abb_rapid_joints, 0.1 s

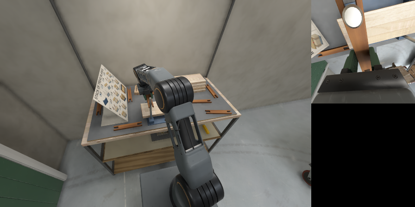R joints -12 37 76 -10 70 15, 588 81 209, -1 -17 -99, 1 -99 17, 32. Torso joints 497. Base. Head -12 46. Camera 19 150 727, 68 -14 -72, -20 -98 0
MoveAbsJ [-12.0,36.8,75.7,-9.9,70.3,15.4], vmax, fine, tool0;
g_MoveTo 32.2;
Set_torso [497.3];
Set_base [0.0,0.0,0.0];
Set_head [-11.6,45.7];

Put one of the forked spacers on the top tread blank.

MoveAbsJ [-12.0,40.3,79.1,-10.4,63.4,16.7], vmax, fine, tool0;
g_MoveTo 0.0;
Set_base [-0.1,0.0,0.0];
